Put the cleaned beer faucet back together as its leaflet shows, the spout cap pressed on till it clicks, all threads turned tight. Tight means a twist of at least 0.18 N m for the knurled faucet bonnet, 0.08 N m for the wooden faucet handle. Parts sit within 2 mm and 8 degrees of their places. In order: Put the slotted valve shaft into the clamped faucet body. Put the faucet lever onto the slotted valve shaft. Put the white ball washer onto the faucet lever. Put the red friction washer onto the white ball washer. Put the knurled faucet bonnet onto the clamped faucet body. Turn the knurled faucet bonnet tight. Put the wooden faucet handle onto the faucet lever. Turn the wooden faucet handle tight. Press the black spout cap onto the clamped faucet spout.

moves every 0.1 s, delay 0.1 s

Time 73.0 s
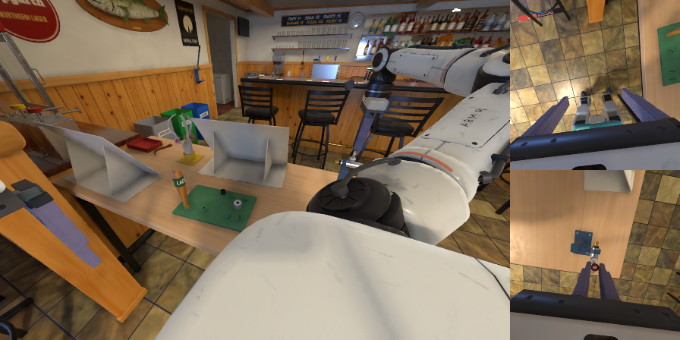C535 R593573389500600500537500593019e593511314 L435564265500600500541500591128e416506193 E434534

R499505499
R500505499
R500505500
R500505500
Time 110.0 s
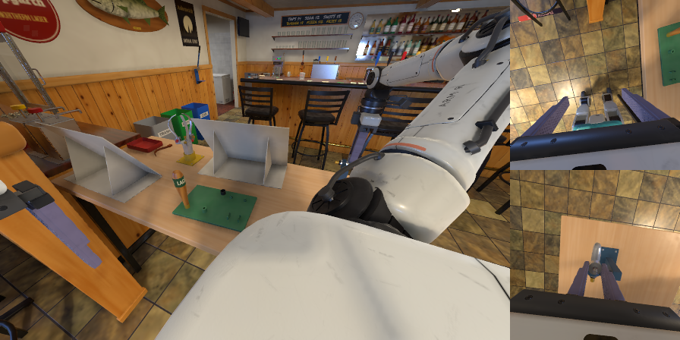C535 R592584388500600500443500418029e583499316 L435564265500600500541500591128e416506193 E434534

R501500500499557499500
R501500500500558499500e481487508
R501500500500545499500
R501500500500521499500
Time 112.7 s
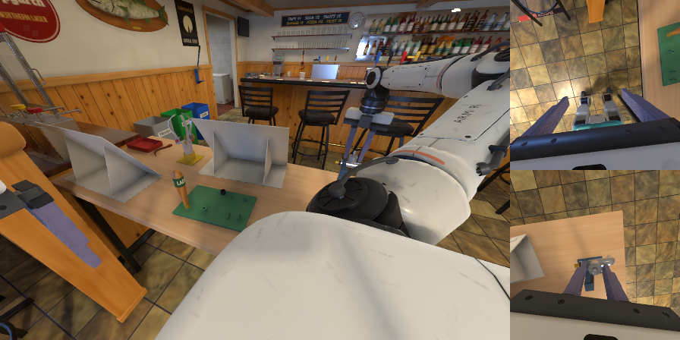C535 R593584388500600499591500457038e593511313 L435564265500600500541500591128e416506193 E434534

R500500500500442501500
R500500500500442501500
R500501500500443500500
R500501500499443500500
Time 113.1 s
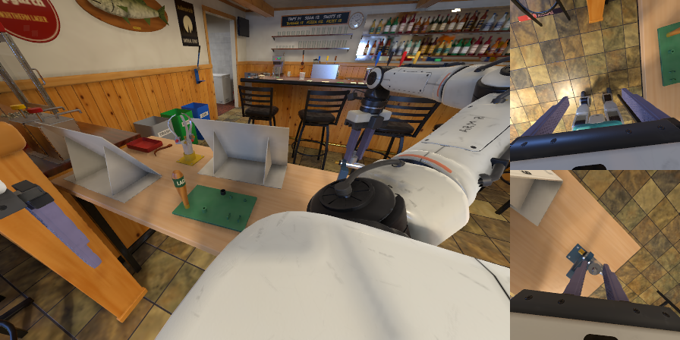C535 R593584388500600500590500543038e595516313 L435564265500600500541500591128e416506193 E434534

R499500500499442501500e501506502
R500500500500442501500
R501500500500443500500
R500500500500443500500
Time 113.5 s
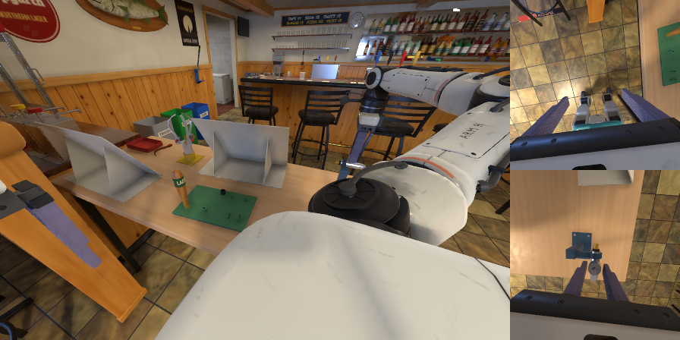C535 R593584388500600499523501597038e596520314 L435564265500600500541500591128e416506193 E434534

R500500500500442501500
R500500500500442501500
R500500500500443501500
R499500500500442501500
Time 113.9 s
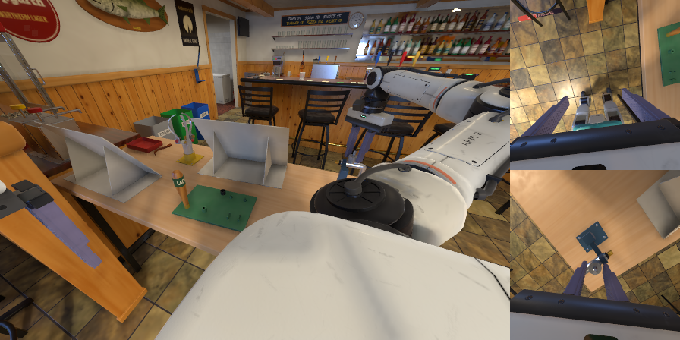C535 R593584388500600499439500580038e597524314 L435564265500600500541500591128e416506193 E434534

R500500500500455500500
R500500500500479500500
hold
hold
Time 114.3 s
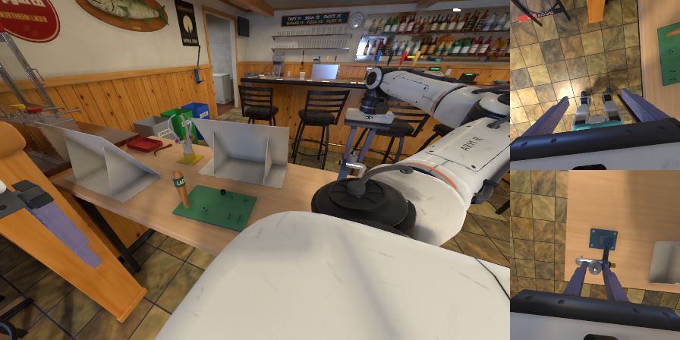C535 R593584388500600500408500539038e598525314 L435564265500600500541500591128e416506193 E434534

R500500500500501500462
hold
hold
hold
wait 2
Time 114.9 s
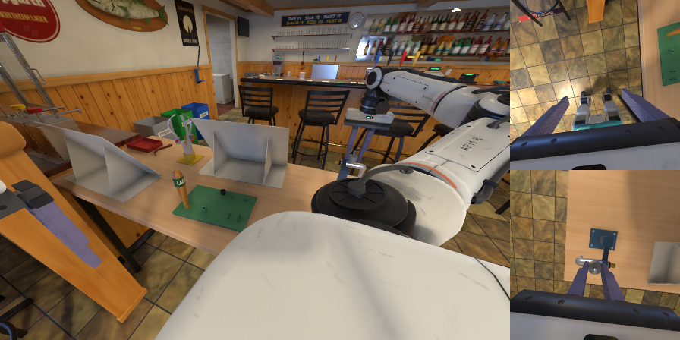C535 R593584388500600500408500539029e598525314 L435564265500600500541500591128e416506193 E434534

R500500500500504500500
R500500500500524500500e499495500
R500500500500547499500
R500500500500556499500
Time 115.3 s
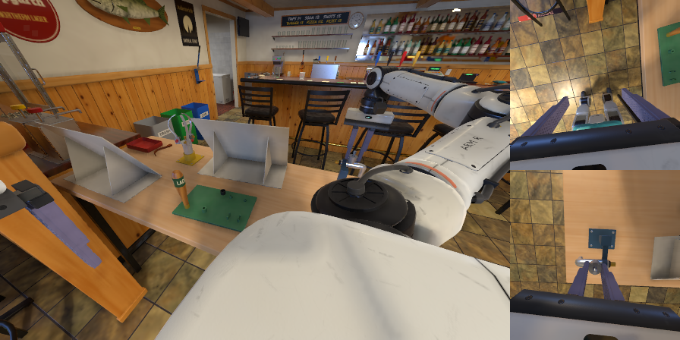C535 R593584388500600499421500562029e597524314 L435564265500600500541500591128e416506193 E434534

R500500500500557499500
R500500500500558499500
R500500500500558498500e497490500
R500500500499558498500
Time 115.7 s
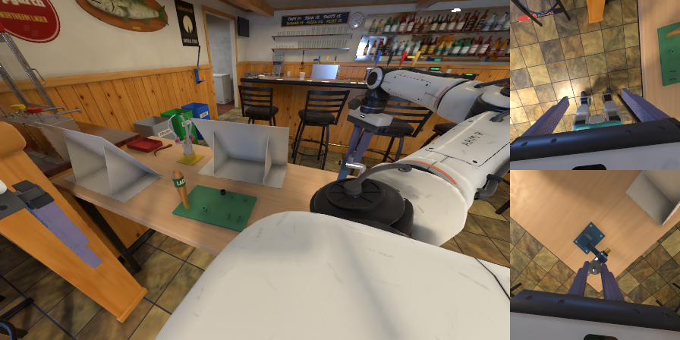C535 R593584388500600500498500600029e597521313 L435564265500600500541500591128e416506193 E434534

R500500500499558499500
R500500501500558499500e496490500
R500500501500558499500
R500500501500557499500
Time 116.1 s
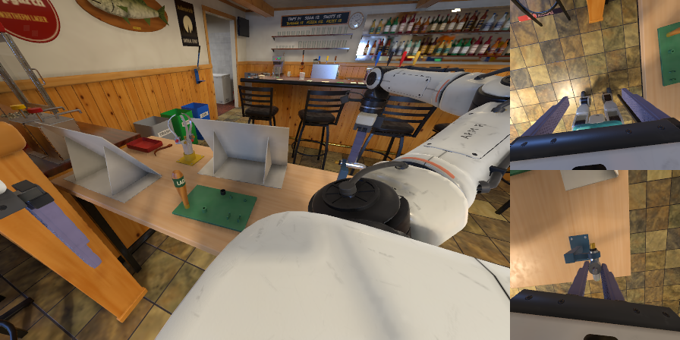C535 R593584388500600499577500564029e595516314 L435564265500600500541500591128e416506193 E434534

R500500501500557499500e494487501
R500500501500558499500
R500500501500558498500
R500500501500558498500
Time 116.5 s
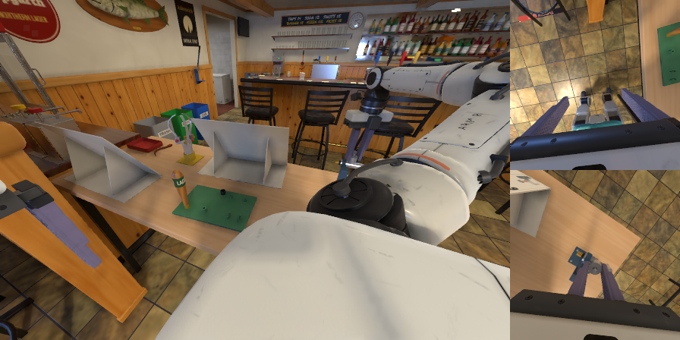C535 R592584388499600499598500481029e593512314 L435564265500600500541500591128e416506193 E434534

R501500501500558498500
R501500501500558498500e491485502
R501500501500558498500
R501500501500558498500
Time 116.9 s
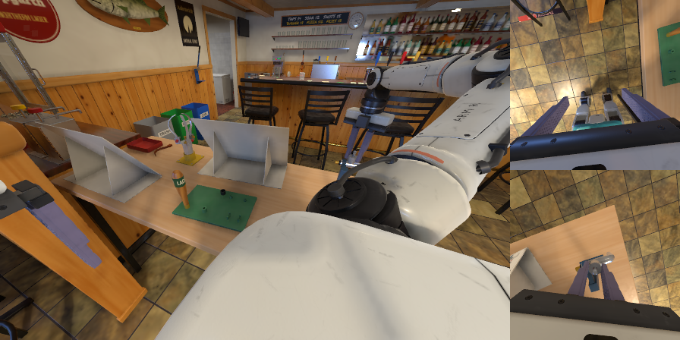C535 R592584388499600500547500412029e590506314 L435564265500600500541500591128e416506193 E434534

R501500501500558498500
R501500501500557499500e486485505
R501500500500557499500
R501500500499558499500
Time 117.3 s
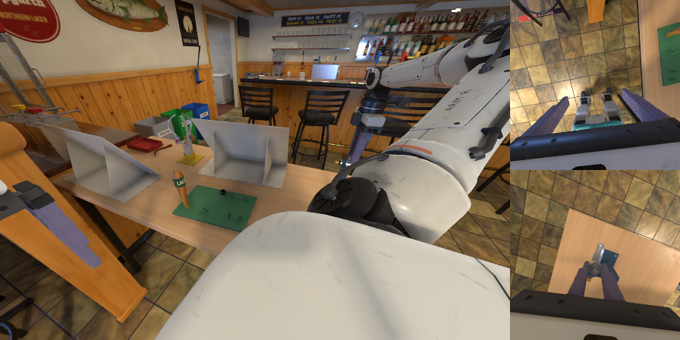C535 R592584388500600500461500408029e585500316 L435564265500600500541500591128e416506193 E434534

R501500500499558499500
R501500500500558499500
R501500500500554499500
R501500500499533499500
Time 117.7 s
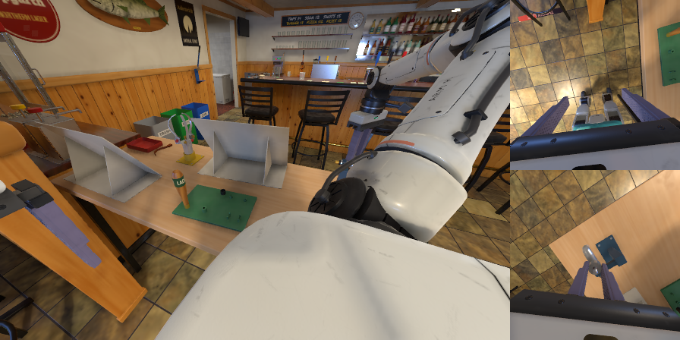C535 R593584388499600500404499472029e579495318 L435564265500600500541500591128e416506193 E434534

R500500500499511499500
hold
hold
R501500500500500499510
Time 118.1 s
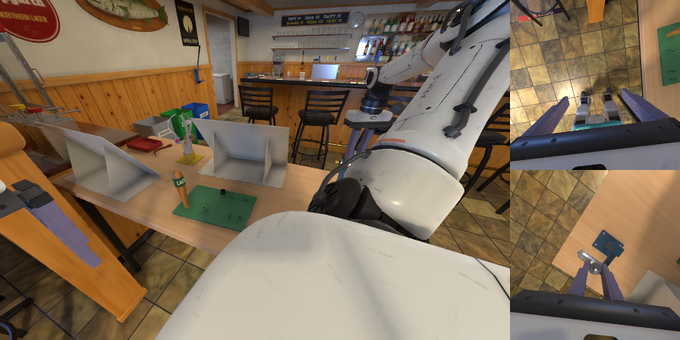C535 R593584388500600499400500491029e578494318 L435564265500600500541500591128e416506193 E434534

R501500500500500499509
hold
hold
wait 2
R499500500500495500500
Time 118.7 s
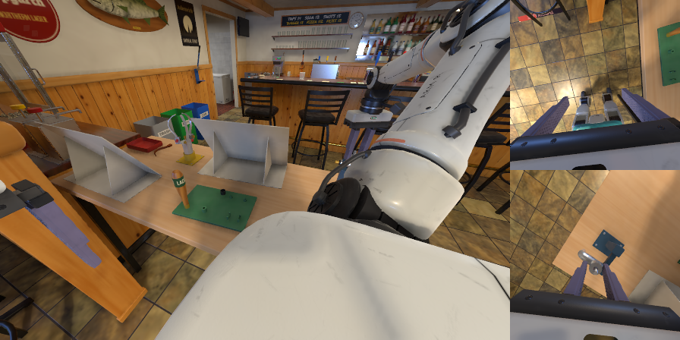C535 R593584388500600499400500491038e578494318 L435564265500600500541500591128e416506193 E434534

R499500500500475500500e505502498
R500500500500453501500
R500500500500444501500
R500500500500442501500
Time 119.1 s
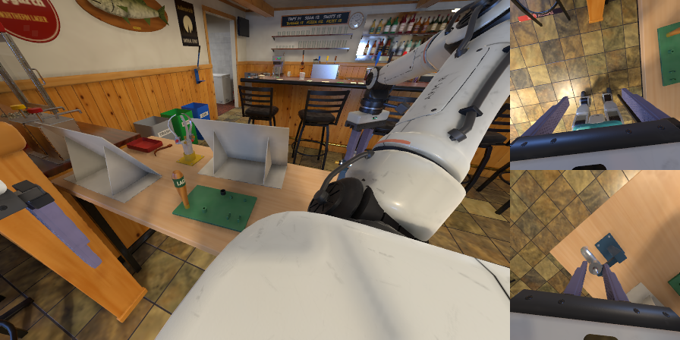C535 R593584388500600499417500445038e582498316 L435564265500600500541500591128e416506193 E434534

R500500500499442500500e511512496
R500500500500442500500
R500501500500442501500
R500500500499442501500
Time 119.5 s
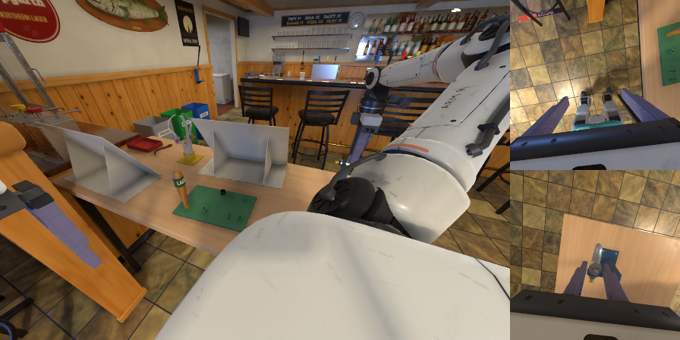C535 R593584388500600500491500400038e588504314 L435564265500600500541500591128e416506193 E434534

R500500500499443500500
R499500500500443501500e507510499
R500500500500442501500
R500500500500442500500
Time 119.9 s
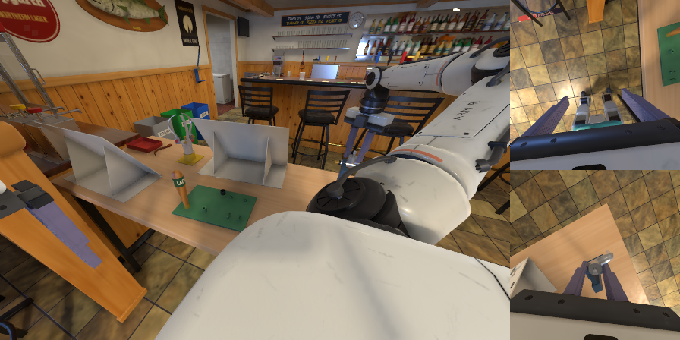C535 R593584388500600500572500430038e592509314 L435564265500600500541500591128e416506193 E434534

R500501500500442500500
R500501500499442501500
R500500500499442501500
R500500500500442500500e503508500
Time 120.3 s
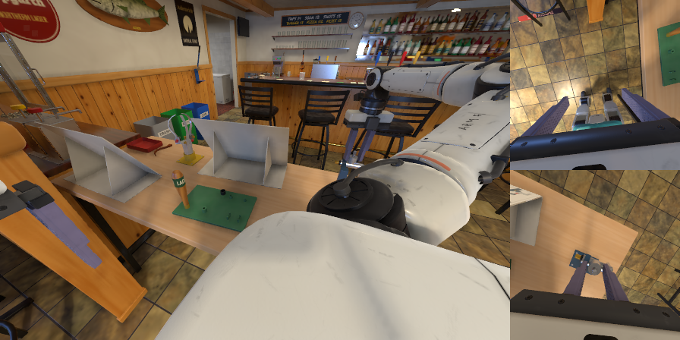C535 R593584388500600499599500512038e595515314 L435564265500600500541500591128e416506193 E434534

R500500500500442500500
R500500500500442501500
R500500500500442501500
R500500500500442500500
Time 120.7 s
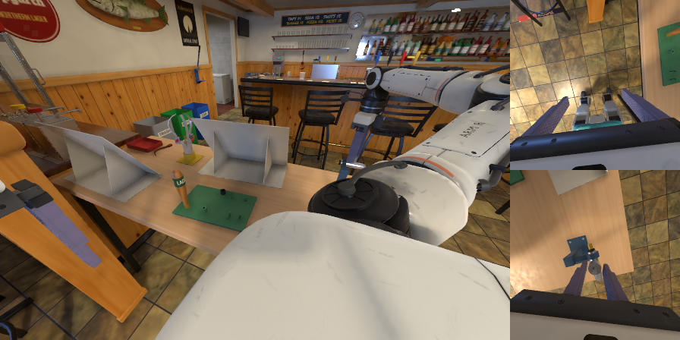C535 R593584388500600499553501585038e596519314 L435564265500600500541500591128e416506193 E434534

R500500500500442500500
R500500500500442501500e502506501
R500500500499442501500
R500500500500442500500
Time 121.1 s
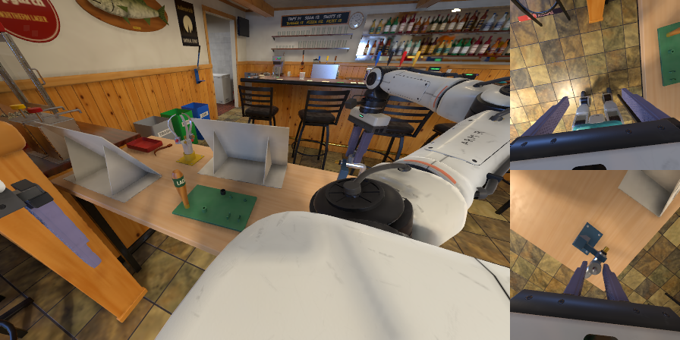C535 R593584388500600499467501594038e597523314 L435564265500600500541500591128e416506193 E434534

R499500500500442501500
R500500500500446501500
R500500500500467500500
R500500500500489500500
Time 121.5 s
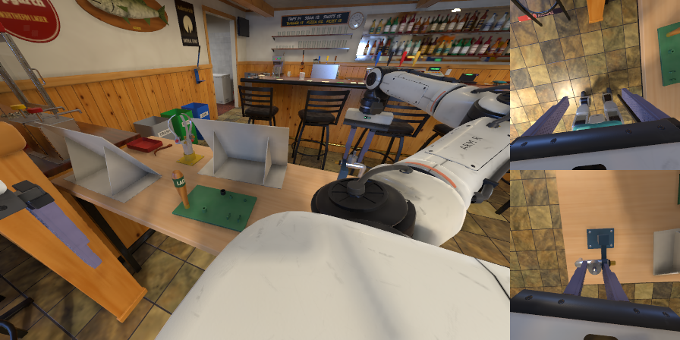C535 R593584388500600499408500540038e598526314 L435564265500600500541500591128e416506193 E434534

hold
hold
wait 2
R500500500500500500462
hold
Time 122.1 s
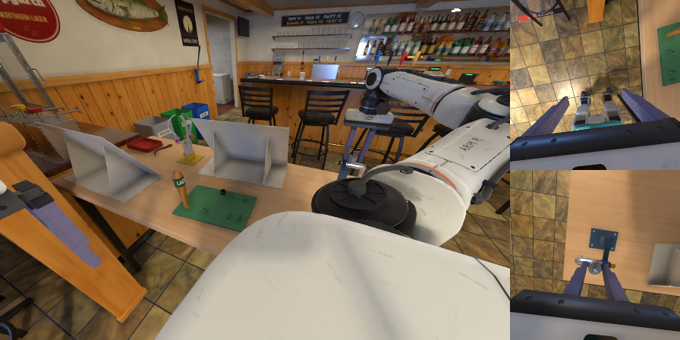C535 R593584388500600499407500537038e598526314 L435564265500600500541500591128e416506193 E434534

hold
hold
hold
hold
R500500500500513500500
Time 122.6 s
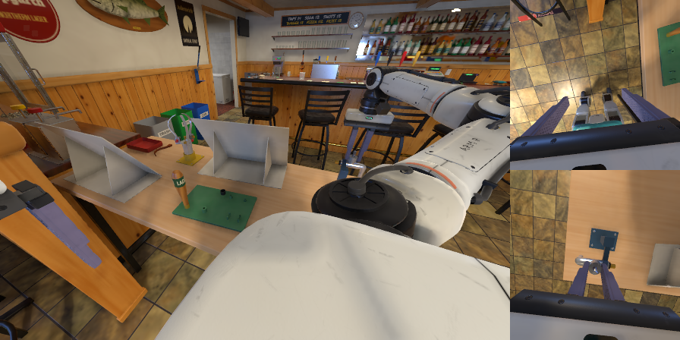C535 R593584388500600499407500537029e598526314 L435564265500600500541500591128e416506193 E434534

R500500500500537499500
R500500500500553499500e498491499
R500500500500557499500
R500500500500557499500
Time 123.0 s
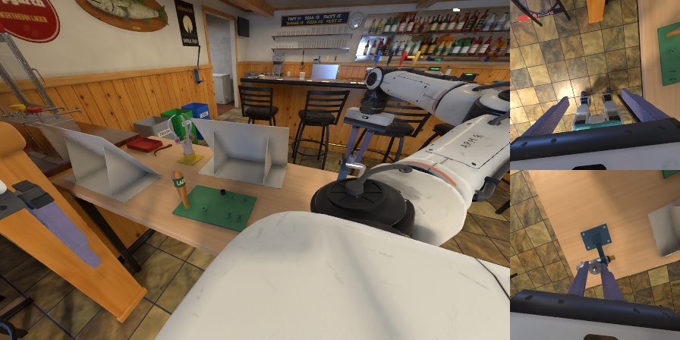C535 R593584388500600500453500588029e597523314 L435564265500600500541500591128e416506193 E434534

R500500500500557498500
R500500500499558498500
R500500500499558499500
R500500501500557499500e496489500
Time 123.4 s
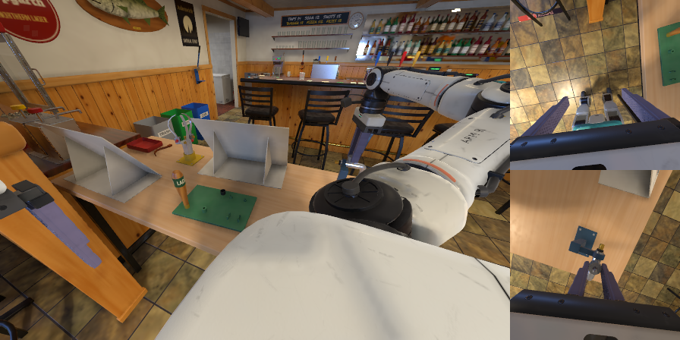C535 R593584388500600500538500592029e597520313 L435564265500600500541500591128e416506193 E434534

R500500501500557499500
R500500501500558499500
R500500501500558499500
R500500501500553499500
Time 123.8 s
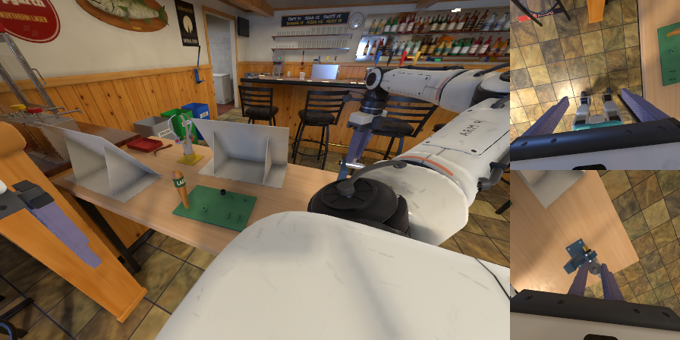C535 R592584388500600499595500530029e595516314 L435564265500600500541500591128e416506193 E434534

R500500500500544499500e495489500
R500500499500538499500
R500500500500537499500
R500500500500529500500
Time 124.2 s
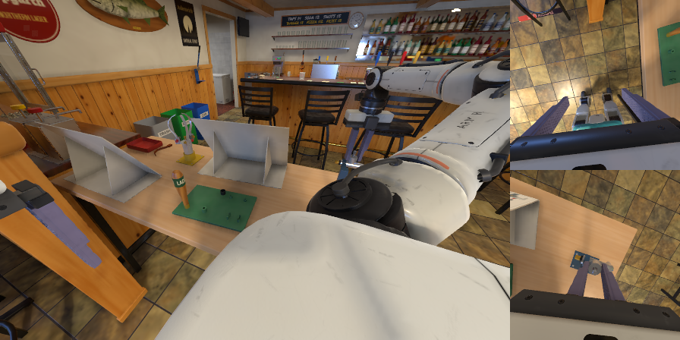C535 R593584388500600499595499470030e593512314 L435564265500600500541500591128e416506193 E434534

R500500500500515500500
hold
hold
R500500500500512499500
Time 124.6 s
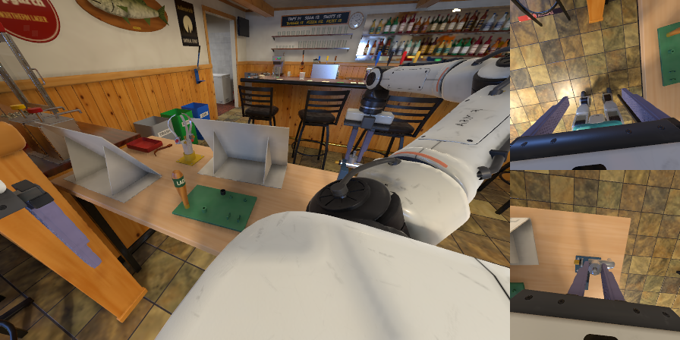C535 R593584388500600499591500458029e593511314 L435564265500600500541500591128e416506193 E434534

R500500500500522499500
R500500500500515500500
R500500500500506500500
R500500500
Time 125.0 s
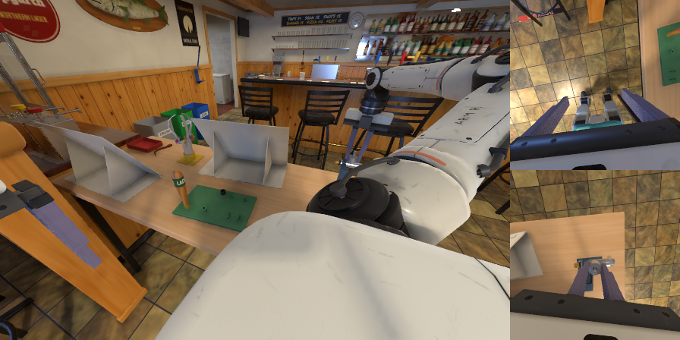C535 R593584388500600499581499441028e592510314 L435564265500600500541500591128e416506193 E434534

hold
R500500500500502500526
hold
hold
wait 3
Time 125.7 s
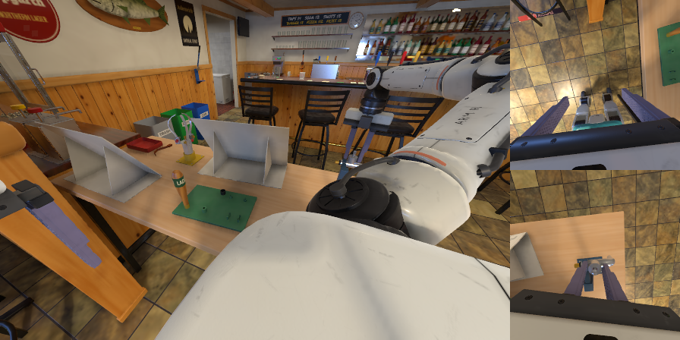C535 R593584388500600499580499440054e592510314 L435564265500600500541500591128e416506193 E434534

R500498500
R500488500
R499477500
R492473499500498500500
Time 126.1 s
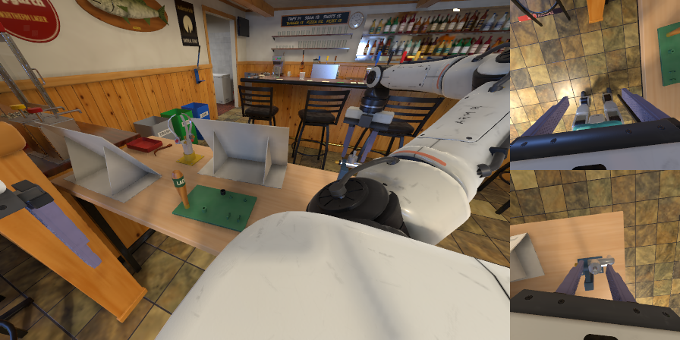C535 R592580388500600499580499440054e591508314 L435564265500600500541500591128e416506193 E434534

R483475497500496500500
R468484495500493500500
R455493494500491500500e494488497
R449498492500490500500
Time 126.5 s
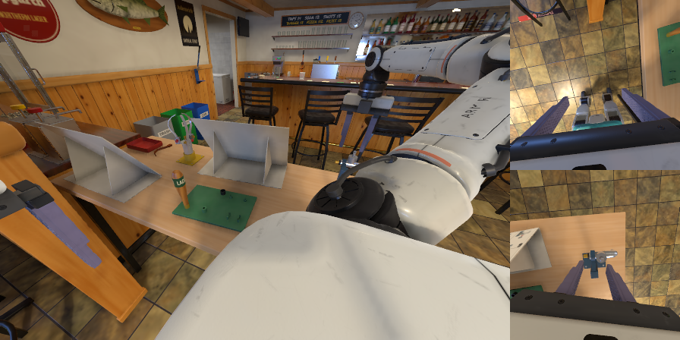C535 R582571387500600499585499447054e589503312 L435564265500600500541500591128e416506193 E434534

R447500491500489500500e498499503
R446500492500489501500e500507509
R446499492499490501500
R447499492499489501500
